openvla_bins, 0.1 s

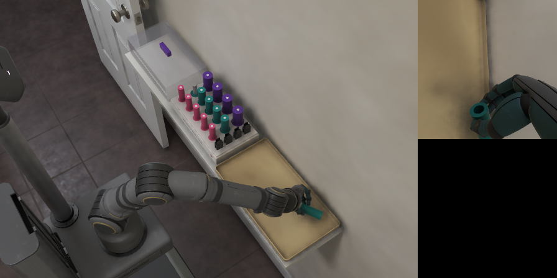R 278 199 1419, 44 64 63, 38 -77 51, 21, tips 13 21 105, 18 55 106, 3 54 105. Base. Camera 1347, -4 -55 -83

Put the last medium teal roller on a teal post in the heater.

115 120 135 130 139 138 19 128 128 128 128 128 128 128 128 128 128 128 128
